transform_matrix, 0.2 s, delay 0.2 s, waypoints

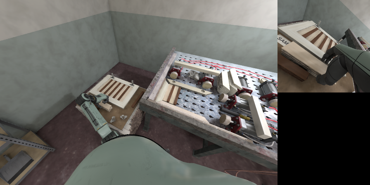R 661 183 774, 0 0 -100, 74 -68 0, 57, tips 20 18 149, 31 94 150, 8 95 150, -13 48 79. Base. Head -15 50. Camera 104 -20 1520, 62 -17 -77, -26 -97 0
matrix: 0.677 0.736 -0.005 0.661 0.736 -0.677 -0.002 0.183 -0.005 -0.002 -1.000 0.774; gripper: 0.057; thumb: 0.020 0.018 0.149; index: 0.031 0.094 0.150; middle: 0.008 0.095 0.150; ring: -0.013 0.048 0.079
base: 0.000 0.000 0.000
head: -0.262 0.874

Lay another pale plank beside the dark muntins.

matrix: 0.679 0.735 0.003 0.662 0.735 -0.679 0.002 0.183 0.003 0.001 -1.000 0.771; gripper: 0.048; thumb: 0.020 0.022 0.149; index: 0.031 0.089 0.150; middle: 0.008 0.091 0.150; ring: -0.013 0.048 0.080
